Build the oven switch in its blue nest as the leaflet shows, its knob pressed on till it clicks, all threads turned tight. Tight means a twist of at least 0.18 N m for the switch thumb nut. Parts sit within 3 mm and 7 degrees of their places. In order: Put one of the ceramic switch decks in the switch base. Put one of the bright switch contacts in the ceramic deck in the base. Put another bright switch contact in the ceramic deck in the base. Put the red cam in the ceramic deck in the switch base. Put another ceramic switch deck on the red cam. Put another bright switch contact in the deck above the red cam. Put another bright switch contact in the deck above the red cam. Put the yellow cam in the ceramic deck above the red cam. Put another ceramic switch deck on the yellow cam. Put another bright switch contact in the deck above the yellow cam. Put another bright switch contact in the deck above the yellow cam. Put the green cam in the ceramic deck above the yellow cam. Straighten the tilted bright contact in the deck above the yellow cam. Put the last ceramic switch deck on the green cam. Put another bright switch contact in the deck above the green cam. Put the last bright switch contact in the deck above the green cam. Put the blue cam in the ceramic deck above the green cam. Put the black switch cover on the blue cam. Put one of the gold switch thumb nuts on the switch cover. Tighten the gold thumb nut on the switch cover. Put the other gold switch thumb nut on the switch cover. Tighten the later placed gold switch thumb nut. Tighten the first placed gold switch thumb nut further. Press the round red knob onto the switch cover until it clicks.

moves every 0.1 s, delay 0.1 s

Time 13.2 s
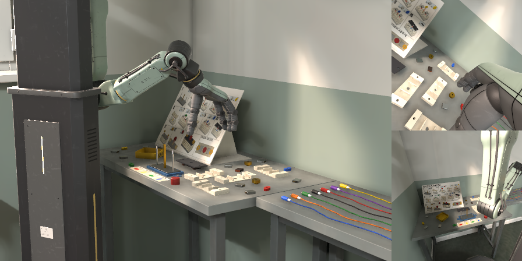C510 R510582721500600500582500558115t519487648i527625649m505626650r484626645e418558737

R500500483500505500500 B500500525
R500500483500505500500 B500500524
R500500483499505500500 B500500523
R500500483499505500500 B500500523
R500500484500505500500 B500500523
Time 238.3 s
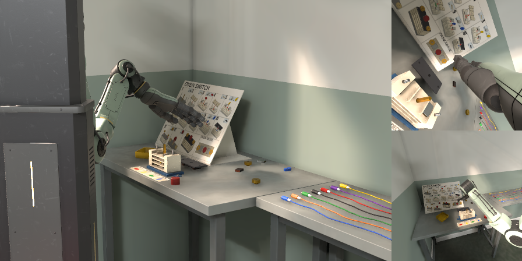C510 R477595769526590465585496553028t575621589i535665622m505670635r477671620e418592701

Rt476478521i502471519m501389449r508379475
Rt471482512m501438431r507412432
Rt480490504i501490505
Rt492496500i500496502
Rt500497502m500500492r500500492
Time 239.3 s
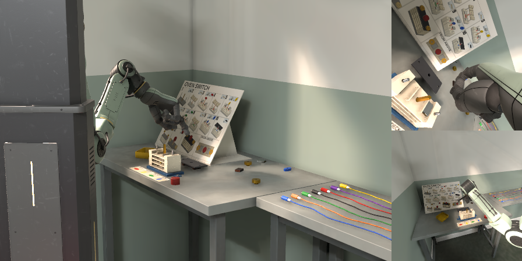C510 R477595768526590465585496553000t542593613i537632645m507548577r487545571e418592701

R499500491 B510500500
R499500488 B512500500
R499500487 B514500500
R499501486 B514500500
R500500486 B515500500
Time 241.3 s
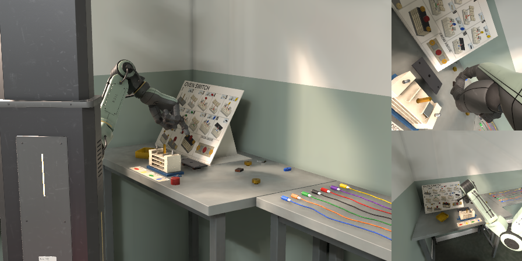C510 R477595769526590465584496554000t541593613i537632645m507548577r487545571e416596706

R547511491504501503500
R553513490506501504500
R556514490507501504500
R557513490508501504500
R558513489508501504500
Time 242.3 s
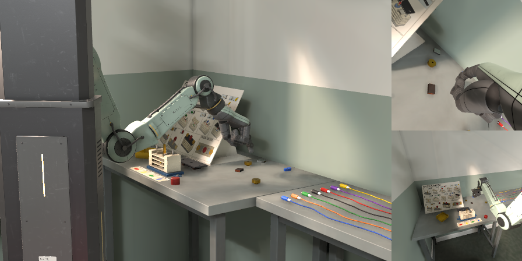C510 R535611760507599487587500549000t541593613i537632645m507548577r487545571e439591707

R558514489508501503500
R556513489507501502500
R548511491506501502500
R538508493505501501500
R522504496
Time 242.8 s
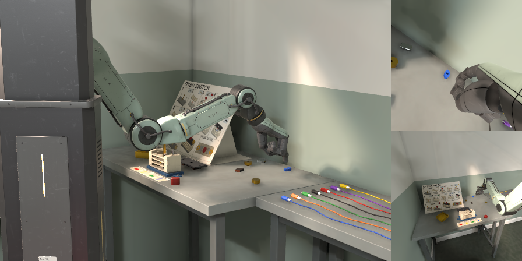C510 R563618755499600498588501548000t541593613i537632645m507548577r487545571e460582708

R507501498
hold
hold
hold
hold
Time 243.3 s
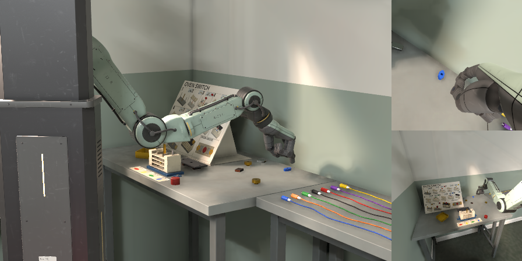C510 R567619754500600500588500547000t541593613i537632645m507548577r487545571e464580707

R500500501
hold
hold
hold
R498505513
R495510526
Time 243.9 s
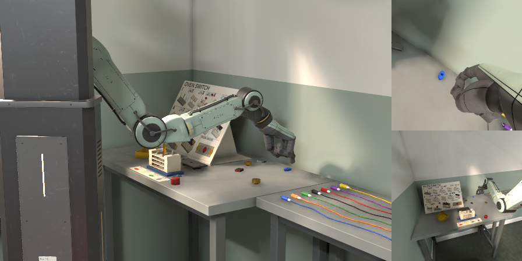C510 R567619755500600500588500547000t541593613i537632645m507548577r487545571e463580707

R493511528
R494508522
R497507512
R500507503
R500507500
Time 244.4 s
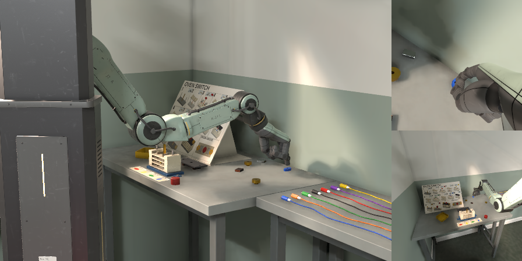C510 R564624766500600500588500547000t541593613i537632645m507548577r487545571e463580712

R500506500
hold
hold
hold
hold
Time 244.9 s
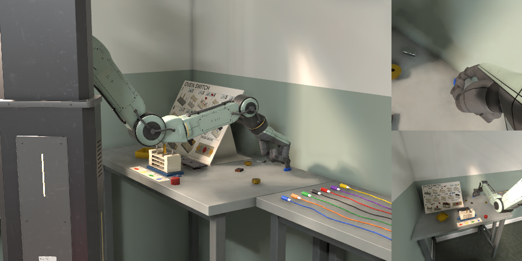C510 R564626766500600500588500547000t541593613i537632645m507548577r487545571e462580712

R494501496
R487501492
R485500490i500499501
R485500490
R486500491i500498501
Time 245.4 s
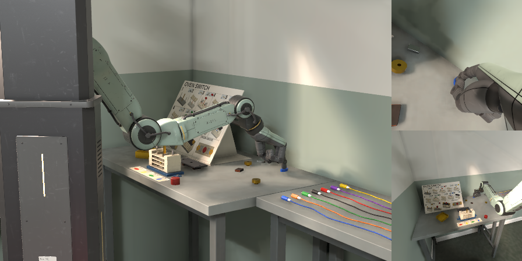C510 R560626763501600500588499547000t541593613i537633645m507548577r487545571e458583710

R486501491
R486501491i500499500
R486500491i500499500
R491495494
R497488498
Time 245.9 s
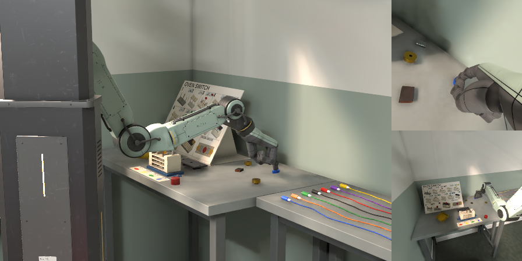C510 R552626758501600500588499547000t541593613i537632645m507548577r487545571e451587706

R501481501
R501478501
R500484500i500501500
hold
hold
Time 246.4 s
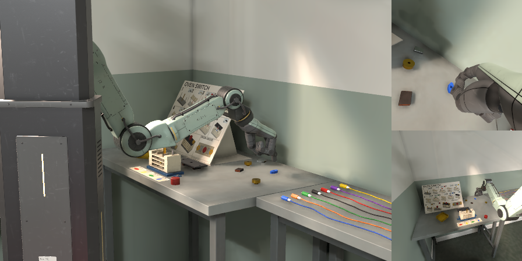C510 R552617758501600500588499547000t541593613i537631645m507548577r487545571e452587706

hold
R500501515500497501500
R500501531500494500500
R500501543500491500500
R499502548500489500500
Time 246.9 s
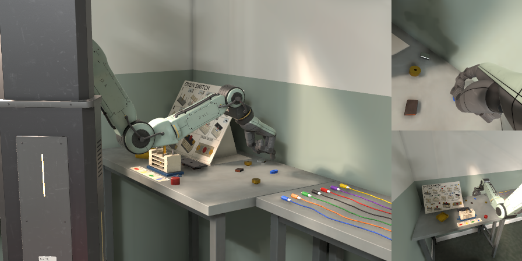C510 R552618766500600500585500553000t541593613i537632645m507548577r487545571e454585709

R500501542500491500500
R500501532501493500500
R499500517
hold
R499500500
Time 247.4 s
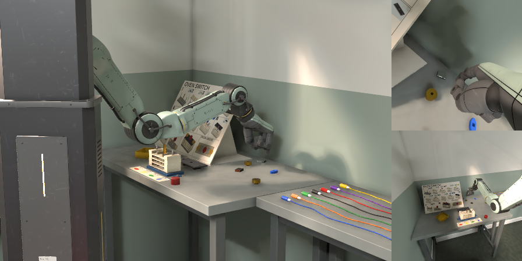C510 R551618783499600500578501563000t541593613i537632645m507548577r487545571e459580717

R500500500
R499501502
R495505512
R490510523
R489510525
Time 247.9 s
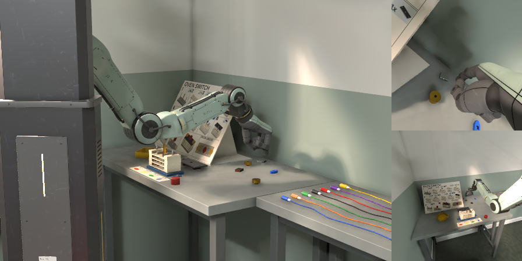C510 R550620787499600500578500563000t541593613i537632645m507548577r487545571e459580718

R491509520
R495507511500500499500
R499506503
R500506500
R500506500
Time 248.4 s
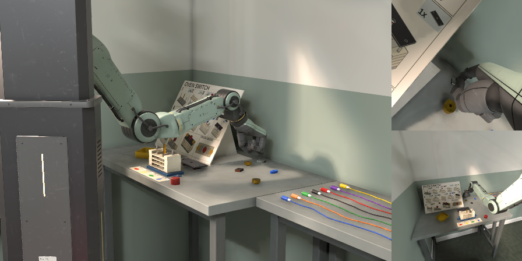C510 R547624794500600500578500563000t541593613i537632645m507548577r487545571e457580722

R500504500
hold
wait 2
Ri500499500
R499501496
R498501489
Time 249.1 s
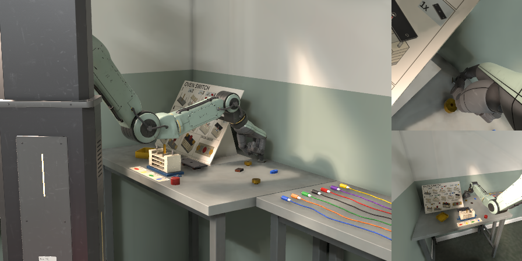C510 R547626794500600500578500563000t541593613i537632645m507548577r487545571e457580721

R497500484
R497500482
R498500483
R498501483i500499500
R498500483
